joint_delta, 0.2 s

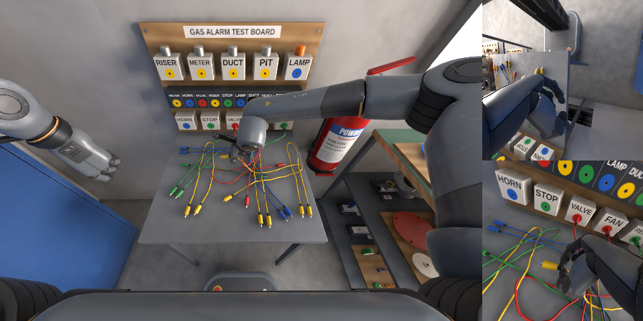R joints 97 47 -98 101 -112 51 -80, 535 34 814, -9 31 -95, 98 -14 -14, 0, tips 17 37 107, 24 52 108, 6 45 63, -14 43 56. L joints 89 126 -90 125 -69 70 57, 407 372 944, 62 31 -73, 44 63 64, 6, tips 17 -30 107, 25 -62 109, 6 -44 75, -13 -40 67. Torso joints 530. Base. Head 0 50. Camera 128 0 1281, 65 0 -76, 0 -100 0

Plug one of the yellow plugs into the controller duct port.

R495535528513535530607501t501507497i500494497m500500500r500500500 Lt501501500i500500500m500500499r500500499 B500500500
